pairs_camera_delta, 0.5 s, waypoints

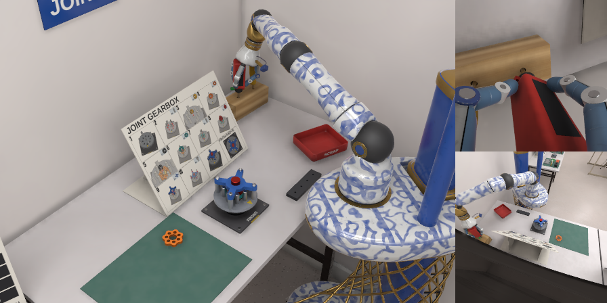R 43 -258 1959, -29 76 58, -95 -16 -27, 41, tips 0 -26 145, 26 15 146, -25 14 146. Base. Camera 1148, 0 -78 -62

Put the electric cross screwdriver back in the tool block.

position x=+0 y=+0 z=+0 rotation rx=+0.0 ry=+0.1 rz=+0.0 grip=+4 thumb thumb_x=+0 thumb_y=-2 thumb_z=+0 index index_x=+2 index_y=+2 index_z=+0 middle middle_x=-2 middle_y=+1 middle_z=+0 | base forward=+0 left=+0 turn_left=+0.0
